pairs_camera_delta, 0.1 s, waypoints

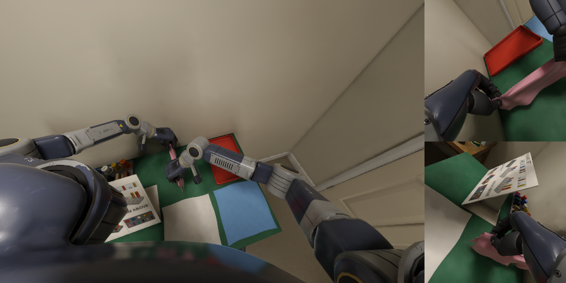R -155 174 656, 0 56 83, -97 21 -14, 0, tips 17 51 120, 22 62 126, 4 58 125, -13 53 122, -28 55 109. L -222 26 755, 0 56 83, -94 28 -19, 1, tips 16 -41 124, 22 -56 126, 4 -56 126, -12 -49 121, -28 -51 109. Base. Head 12 56. Camera 795, 0 -56 -83

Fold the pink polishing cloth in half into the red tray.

R: position x=-8 y=+4 z=+3 rotation rx=-0.1 ry=+0.3 rz=-0.1 grip=+1 thumb thumb_x=+0 thumb_y=+8 thumb_z=-4 index index_x=-1 index_y=-16 index_z=-5 middle middle_x=+0 middle_y=-5 middle_z=-3 ring ring_x=+0 ring_y=+0 ring_z=+0 little little_x=+0 little_y=+0 little_z=+0 | L: position x=-8 y=+5 z=+3 rotation rx=+0.6 ry=-0.1 rz=+0.0 grip=-1 thumb thumb_x=+2 thumb_y=-20 thumb_z=-9 index index_x=-1 index_y=+13 index_z=-5 middle middle_x=+1 middle_y=+6 middle_z=-3 ring ring_x=+0 ring_y=-1 ring_z=+0 little little_x=+0 little_y=+0 little_z=+0 | base forward=+0 left=-1 turn_left=+0.0 | head pan=+0.2 tilt=+0.0
